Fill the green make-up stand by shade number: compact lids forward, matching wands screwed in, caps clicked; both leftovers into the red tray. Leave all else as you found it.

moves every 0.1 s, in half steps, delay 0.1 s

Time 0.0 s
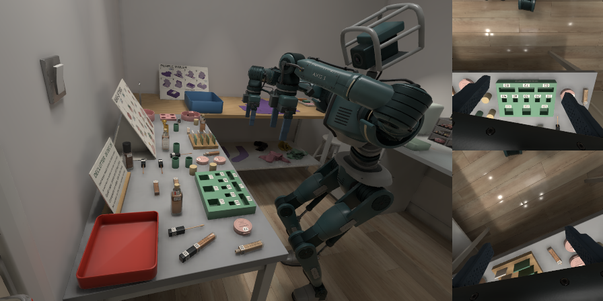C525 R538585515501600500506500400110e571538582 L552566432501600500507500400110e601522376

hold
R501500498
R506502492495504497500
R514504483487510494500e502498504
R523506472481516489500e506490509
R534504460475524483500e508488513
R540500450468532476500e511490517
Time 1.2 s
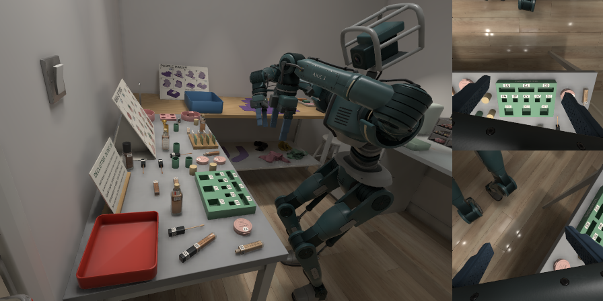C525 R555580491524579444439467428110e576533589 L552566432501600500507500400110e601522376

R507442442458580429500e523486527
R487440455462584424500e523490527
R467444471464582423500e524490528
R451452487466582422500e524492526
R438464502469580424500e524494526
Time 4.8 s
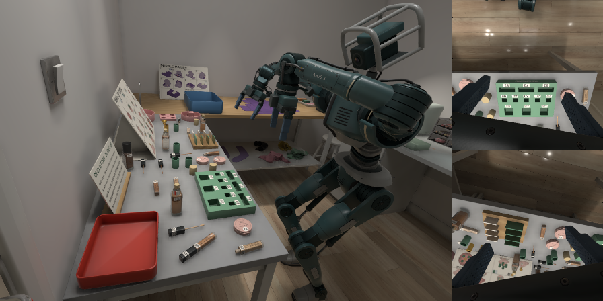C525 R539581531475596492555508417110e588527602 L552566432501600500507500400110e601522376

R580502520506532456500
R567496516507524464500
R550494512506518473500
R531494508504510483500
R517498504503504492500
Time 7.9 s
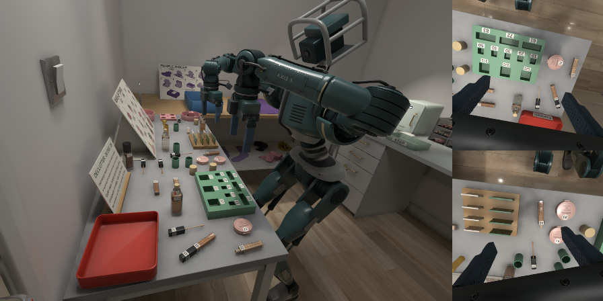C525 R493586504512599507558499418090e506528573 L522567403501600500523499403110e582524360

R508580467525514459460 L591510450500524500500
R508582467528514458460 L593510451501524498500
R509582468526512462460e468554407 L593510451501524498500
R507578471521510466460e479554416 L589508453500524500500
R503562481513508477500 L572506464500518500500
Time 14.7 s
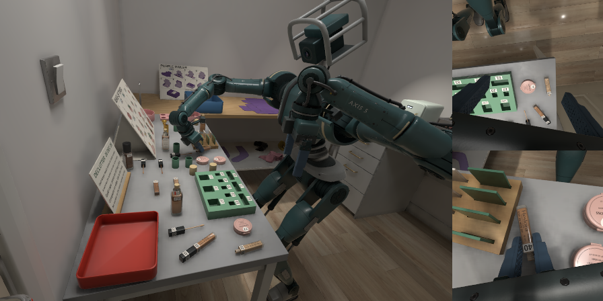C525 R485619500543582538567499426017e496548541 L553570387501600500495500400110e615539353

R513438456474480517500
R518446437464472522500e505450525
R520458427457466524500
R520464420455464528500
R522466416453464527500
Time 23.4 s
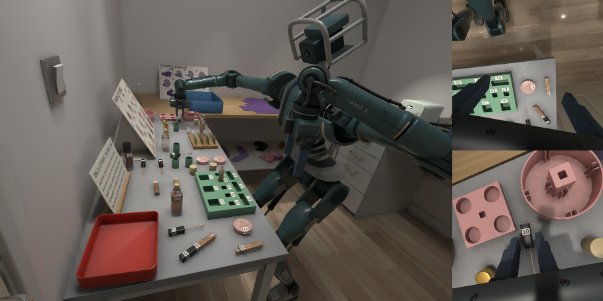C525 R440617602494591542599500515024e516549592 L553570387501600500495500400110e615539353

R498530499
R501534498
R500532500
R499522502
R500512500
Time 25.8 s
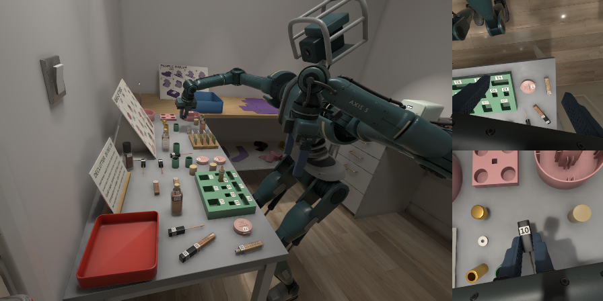C525 R452609573475591534581500558017e524546600 L553570387501600500495500400110e616539353

R542486401500454500500
R542488401498454499500
R542490401498454499500
R543492399499454497500
R544494397500454500500e483494486
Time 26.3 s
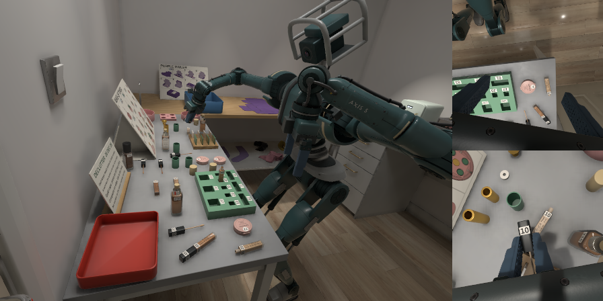C525 R463606549464591522553500585017e524546599 L553570387501600500495500400110e615539353

R544496397500454500500e476490479
R544496397498452499500
R545498400498452499500
R545500400500454500500
R546502398500454500500
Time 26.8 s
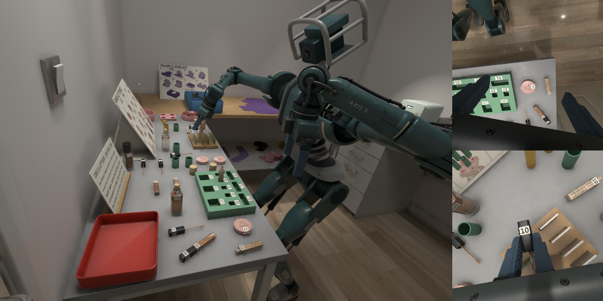C525 R477605519458591503508500600017e516544591 L553570387501600500495500400110e615539353

R546504398500454500500e458494448
R545504400500454500500e458492443
R543508406498456499500
R530522436498470499500
R517530468498486499500
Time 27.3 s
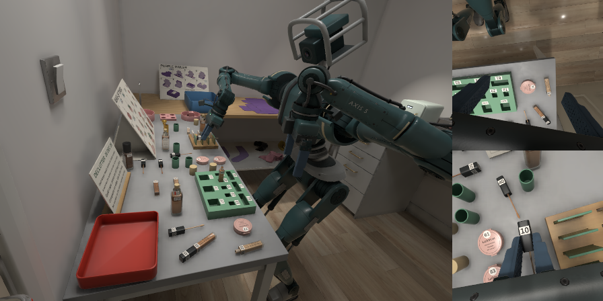C525 R487608497460591488474501596017e506544578 L553570387501600500495500400110e615539353

R505522489500494500500
hold
hold
hold
hold
R500512500
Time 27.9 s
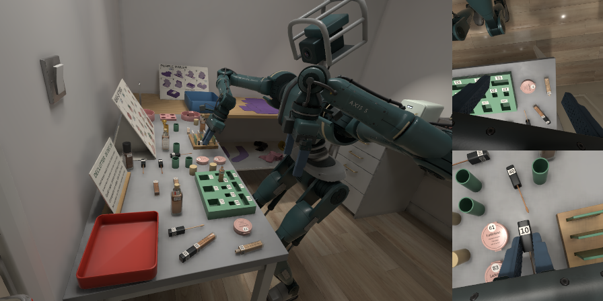C525 R487611496460591487471501596017e505546577 L553570387501600500495500400110e615539353

R500528500
R500548500
R500560500
R502552501
R502534501
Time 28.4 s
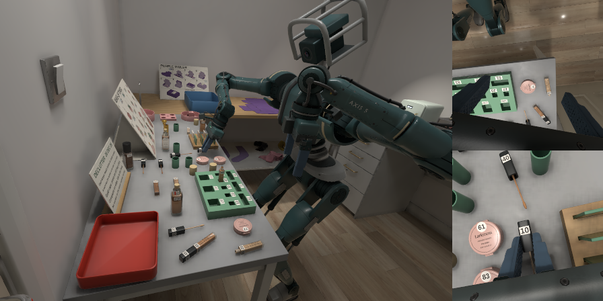C525 R488623496460591487471501596017e504552575 L553570387501600500495500400110e615539353

R500518500
hold
hold
R500502500500500500510
hold
hold
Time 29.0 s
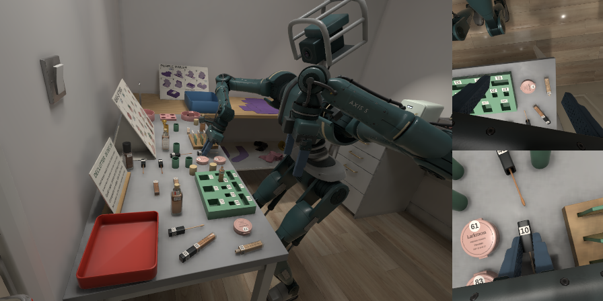C525 R488625496460591487471501596026e504553575 L553570387501600500495500400110e615539353

hold
R500496500
R500480500
R503462499500504500500
R519450486501522506500
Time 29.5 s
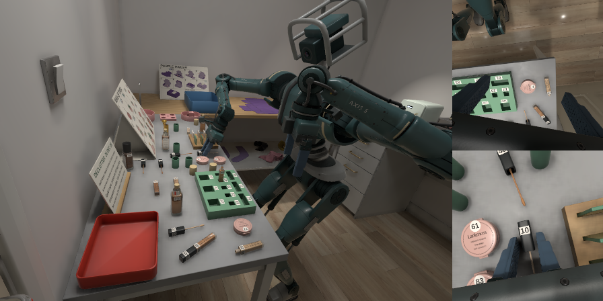C525 R488621496460591488472501596027e504551575 L553570387501600500495500400110e615539353

R535446473503542514540e465484426
R549460463503560521540e454496381
R559474458502570523540e460504344
R566484455503572524533e473486321
R562488457503568524500e494462321 Le500500500
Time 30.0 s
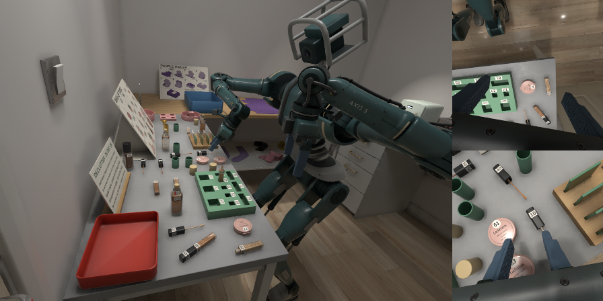C525 R500612487447584512519499598053e496549542 L553570387501600500495500400110e615539353

R543508471503550517500e508468373
R524524485502528508500e511486426
R509522497e506496470
R503508499499502502500
hold
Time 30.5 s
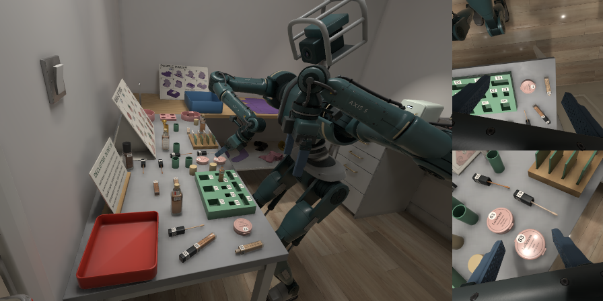C525 R508614482444577531549500587072e497544522 L553570387501600500495500400110e615539353

hold
R499508497499500497500
R501516496e503494488
R502526497e504488483
R501530498e507486478
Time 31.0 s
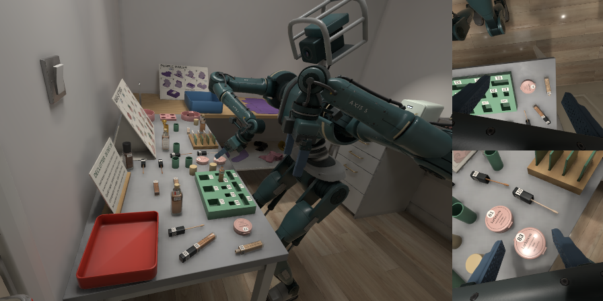C525 R509618481445578530549500587072e498543520 L553570387501600500495500400110e616539353

R500532500e507488478 Le500500500
R500526500e505492482
R502522501e502504489
R502514501e500512500
Re499506502 Le499496502
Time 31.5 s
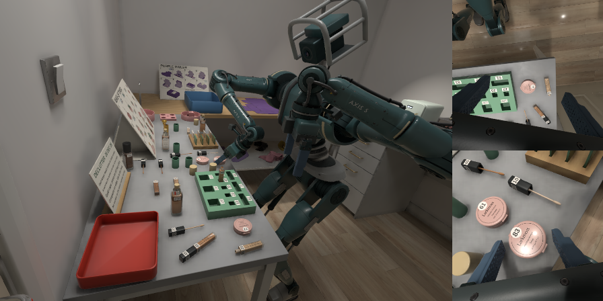C525 R509624481445578530549500587072e499543516 L553570387501600500495500400110e615539353

R500500500
hold
hold
R498500499500500500476
hold
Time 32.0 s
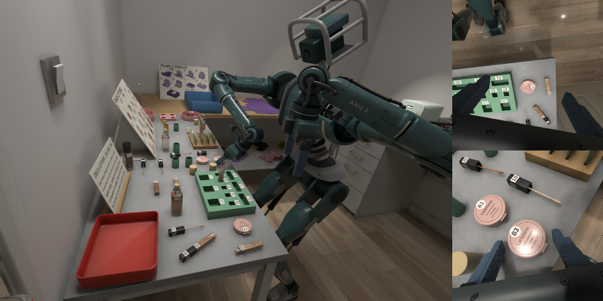C525 R509624481445578530549500587072e499543517 L553570387501600500495500400110e616538353

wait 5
R500500500500500500490
hold
hold
hold
hold
R500480500
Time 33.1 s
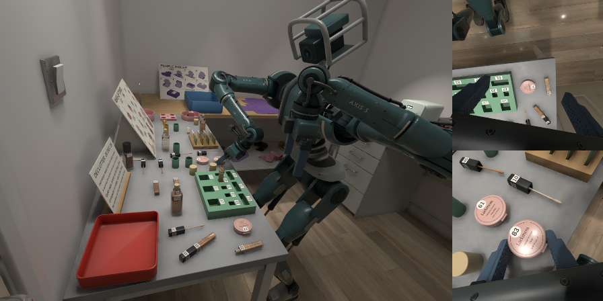C525 R509624481445578530549500587055e499543517 L553570387501600500495500400110e616538353

R501462498498504499500
R505452489489520495500
R511452481479538488500
R514468471471554486500
R516486465468562483500
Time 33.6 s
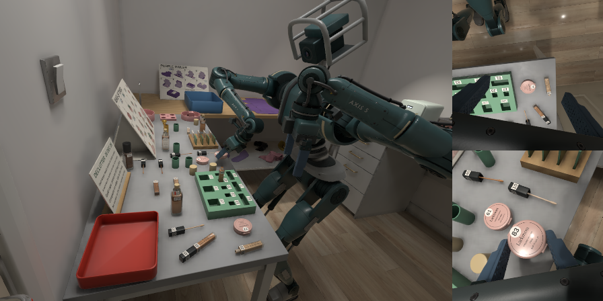C525 R510613478459586531570507571055e498540522 L553570387501600500495500400110e616538353

R518494459464564481500
R518492459463566480500e494518527
R516492458464566481500e495516526
R517492456463566483500
R516490455463566487500
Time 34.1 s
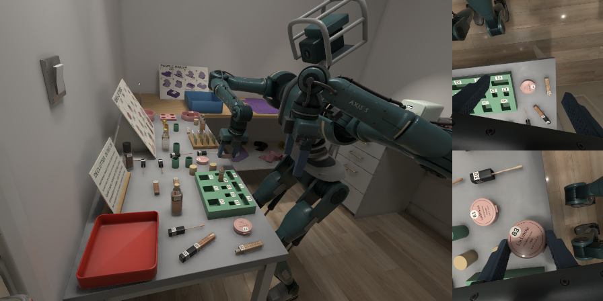C525 R515612467489598519598507521055e496545528 L553570387501600500495500400110e616538353

R512490453462566492500
R508488452462566506500
R504488455465568520500
R501486455466568526500
R500486457468568527500
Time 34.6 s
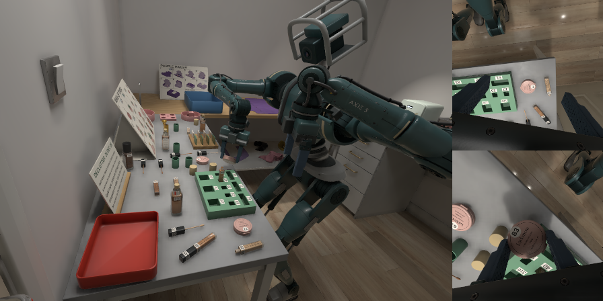C525 R517608455487599490590507457055e496548530 L553570387501600500495500400110e616538353

R499486458468568527500e507492454
R499484458468568527500
R499486461468568527500
R502492465470564523500
R501510477479544517500
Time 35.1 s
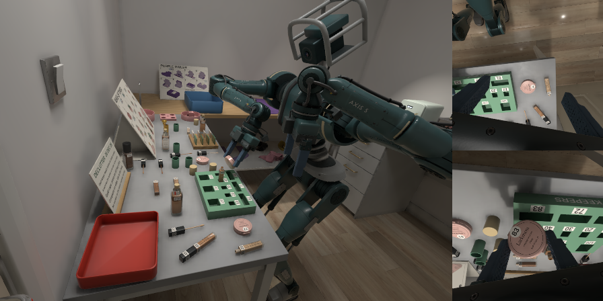C525 R517605444454587481544504411055e500549514 L553570387501600500495500400110e616539353

R501524488489524509500
R499520497495510504500
R498508499
hold
hold
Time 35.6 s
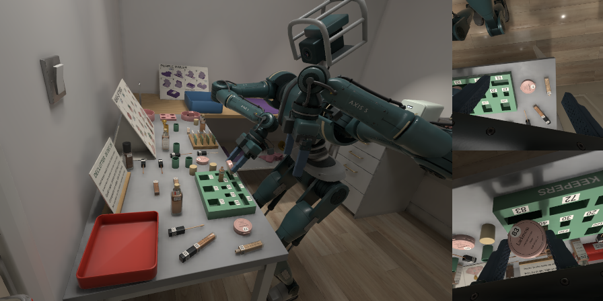C525 R517608441446582483529499404055e501552510 L553570387501600500495500400110e616539353

hold
R502504501
R501508503
R499508502
R500508500
R500508500
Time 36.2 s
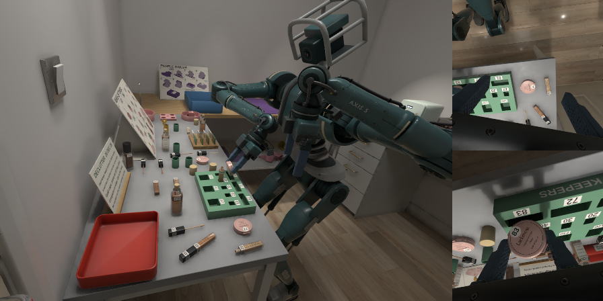C525 R517610442446582483529499404055e501553510 L553570387501600500495500400110e616539353

R500508500
R497506498499500502500
R496504499498500503500
R498502499497500508500
R502504501496500514500
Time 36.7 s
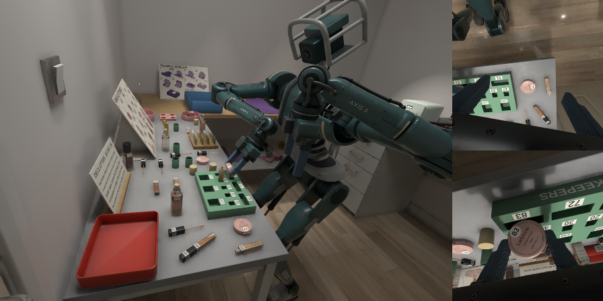C525 R517611442444581482529499404055e502554510 L553570387501600500495500400110e616539353

R504504501496500517500
R504506501497500515500
R503506502496500514500e509500482
R503508502496500514500
R504506501496500514500
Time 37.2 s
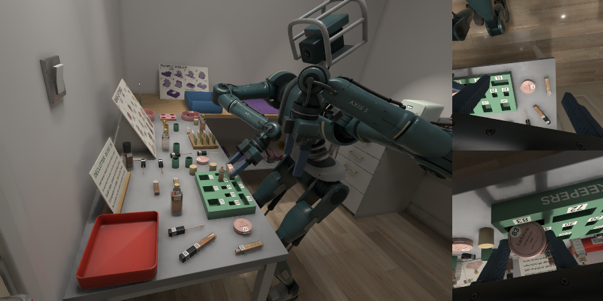C525 R518613442433571479529499404055e504554506 L553570387501600500495500400110e616538353

R504508501496500514500
R503508499498500511500
R502508501498500506500
R502508501
R502510501
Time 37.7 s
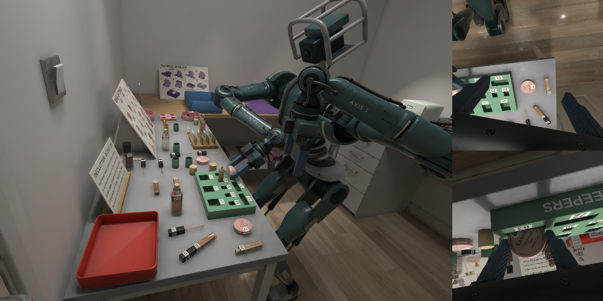C525 R518615442427565477529499404055e505556503 L553570387501600500495500400110e616538353

R500508500
hold
R500502500
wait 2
R500502500501500498513
hold
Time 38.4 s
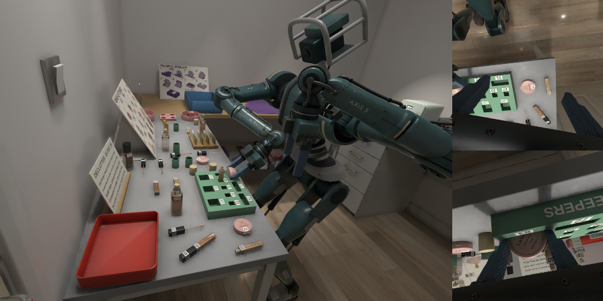C525 R519616442427564477529499404055e505557503 L553570387501600500495500400110e616538353

hold
hold
R500494500
R500474500e496480502
R491456513499504494500e488470518
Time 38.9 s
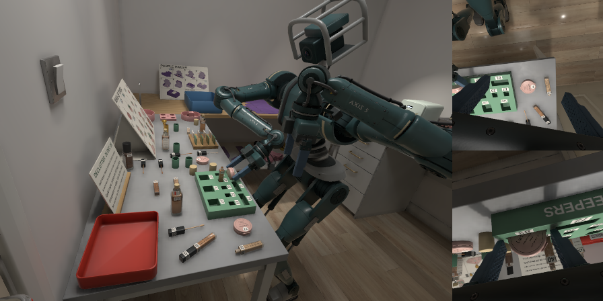C525 R519615442428565477529499404068e505555503 L553570387501600500495500400110e616538353

R480450544498516484500e473458547
R466460576497526476460e465456578
R460476593495532468460e463472605
R456488603496536463460e467490625
R455492604496538463465
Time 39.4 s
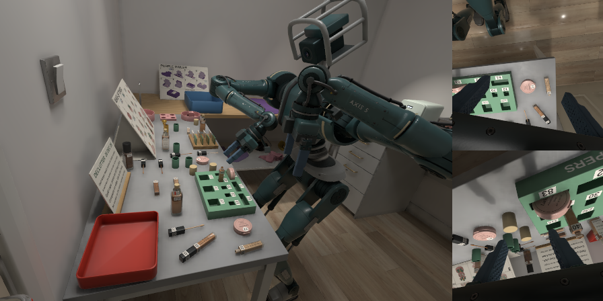C525 R510605462441580490505492400049e497547526 L553570387501600500495500400110e616538353

R456490603496538463500
R458492602496538463500
R458492602496536463500e518500632
R457492601494536465500e528494627
R458492599492536466500
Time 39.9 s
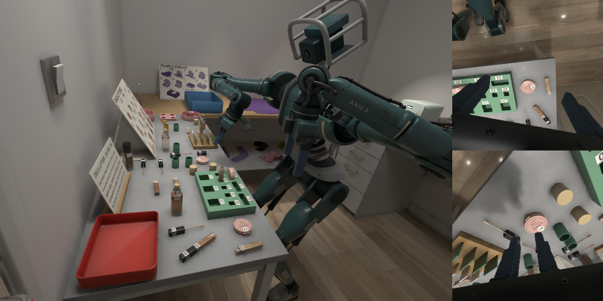C525 R499602487467595501471492405023e499548562 L553570387501600500495500400110e616538353

R458494599489536466500
R456498598485536468500
R456502595484536470500
R457506594480536472500
R455508593476534474500
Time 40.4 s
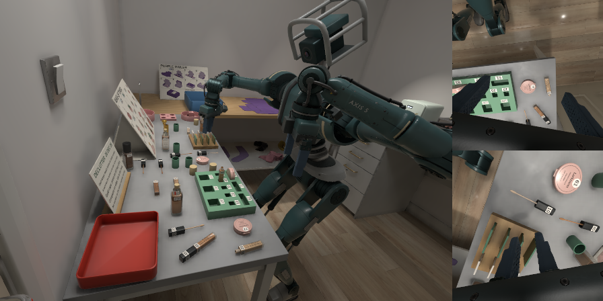C525 R485602516499600492436494423023e514550590 L553570387501600500495500400110e616538353

R453512592474534478500
R452514590473536479500
R452514590470536480500
R452514590469536482500
R452514590469538482500e527498521
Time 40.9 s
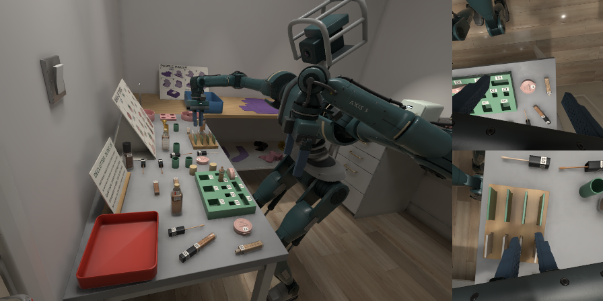C525 R472606541512592464413492451023e528551602 L553570387501600500495500400110e616538353

R450512589470538480500e513498509
R450512589470536480500
R450518589470536480500
R457524575476530486500
R473532547486518493500
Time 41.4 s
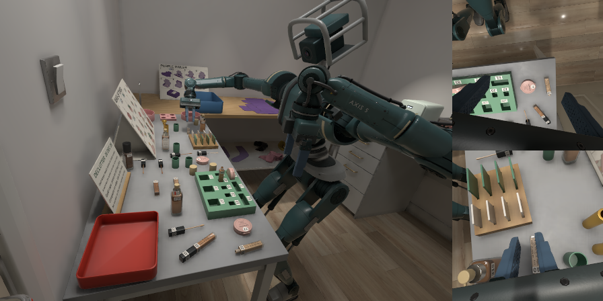C525 R460609562511578438402499481023e528554602 L553570387501600500495500400110e616538353

R488532521493508496500
hold
R499506502
hold
hold
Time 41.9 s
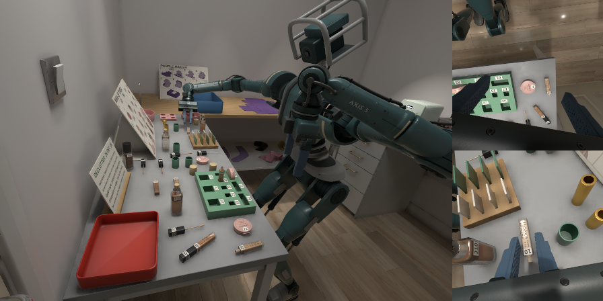C525 R458614567510574434401501486023e526556600 L553570387501600500495500400110e616538353

R507506497500502500500
R511514498501504498500
R510524499
R504532501
R500534500
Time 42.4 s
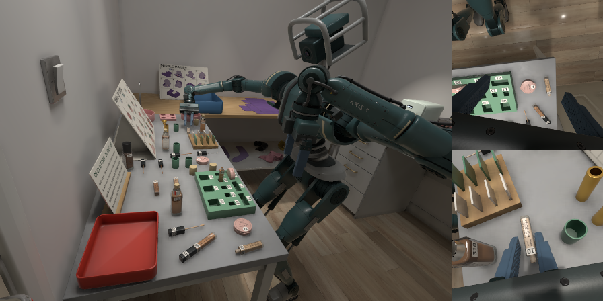C525 R460620566509574434401502488023e527557601 L553570387501600500495500400110e616538353

R499530502
R500522500
R500512500
hold
hold
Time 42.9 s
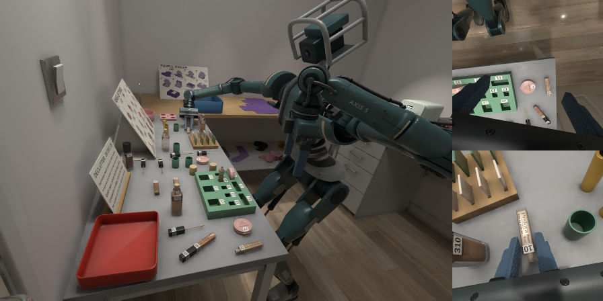C525 R460624566509575434401502488023e526559600 L553570387501600500495500400110e616538353

R500500500502500501490
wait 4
R500500500500500500495
hold
hold
R500486500
R500470500
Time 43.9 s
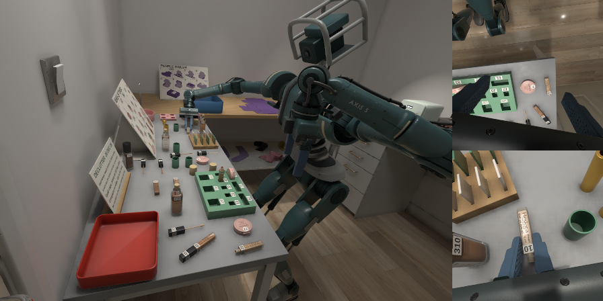C525 R460624566509575434401502488017e526559600 L553570387501600500495500400110e616538353

R500446500
R501426498
R500416500
R498420499
R500438500
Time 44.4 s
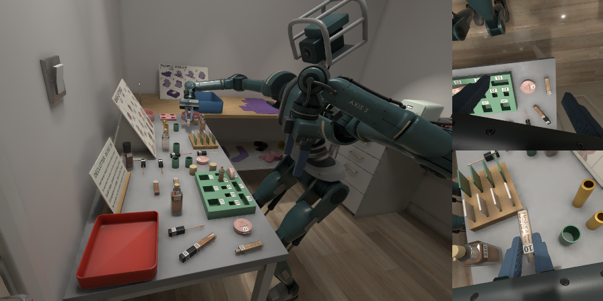C525 R460605566509575435401501488017e529553603 L553570387501600500495500400110e616538353

R500460500
R500482500
hold
hold
R500500500
B499503500
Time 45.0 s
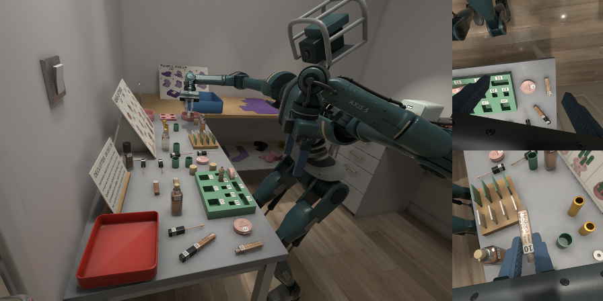C525 R459599566509575434401501488017e530552603 L553570387501600500495500400110e616538353

B499508500
B500514500
B500519500
B500523500
B500527499
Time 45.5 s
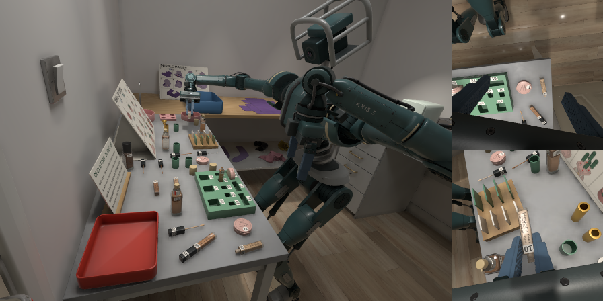C525 R462599560509575434401502488017e532552596 L555570380501600500495500400110e618538346

B500531499
B499534500
B499535500
B499536499
B500536499
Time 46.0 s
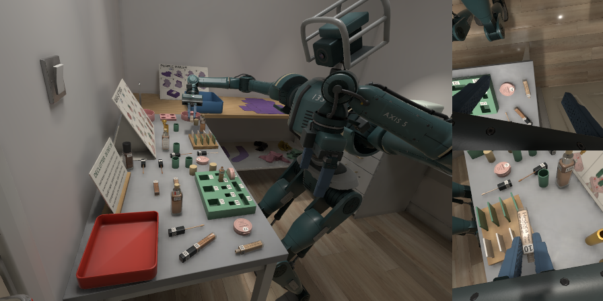C525 R468599542509575434401501488017e538552579 L561570362501600500495500400110e624538328

B500535500
B499533500
R500500500 B499531500
B500528500
B500523500
